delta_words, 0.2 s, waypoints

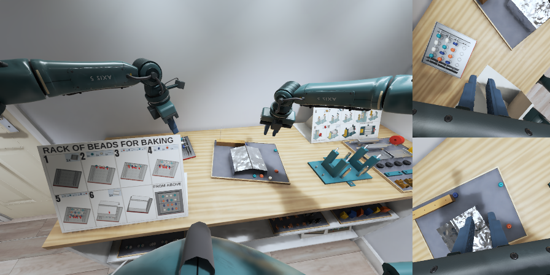R 273 398 494, 10 96 28, 96 -1 -29, 24. L -119 330 432, 18 98 11, 53 0 -85, 18. Base. Camera 571, 0 65 76, 100 0 0

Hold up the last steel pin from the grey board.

R right 0 L right 20 away 4 cw 3 B501496521
